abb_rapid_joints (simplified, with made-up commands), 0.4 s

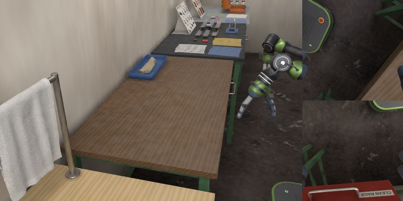R joints 22 -13 115 -37 -86 -114, 355 -401 903, 0 0 -100, 1 100 0, 126, tips 0 -75 145, 12 74 146, -12 74 147. L joints -5 -14 126 -19 -77 -151, 422 224 963, 0 0 -100, 91 42 0, 126, tips 0 75 145, 12 -74 146, -12 -74 147. Torso joints 723. Base. Camera 515 1398 1585, 27 -85 -45, -96 -29 -3
T_ROB_R: MoveAbsJ [21.8,-12.9,115.1,-36.9,-86.1,-114.2], v10, fine, tool0;
T_ROB_R: g_MoveTo 126.1;
T_ROB_R: Set_thumb [0.0,-74.9,145.4];
T_ROB_R: Set_index [11.5,73.6,146.4];
T_ROB_R: Set_middle [-11.5,73.6,146.5];
T_ROB_L: MoveAbsJ [-5.3,-14.0,126.1,-19.3,-76.8,-151.2], v10, fine, tool0;
T_ROB_L: g_MoveTo 126.1;
T_ROB_L: Set_thumb [0.0,75.4,145.2];
T_ROB_L: Set_index [11.5,-73.9,146.3];
T_ROB_L: Set_middle [-11.5,-73.8,146.6];
Set_torso [723.2];
Set_base [0.0,0.0,0.0];

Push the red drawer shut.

Stop;
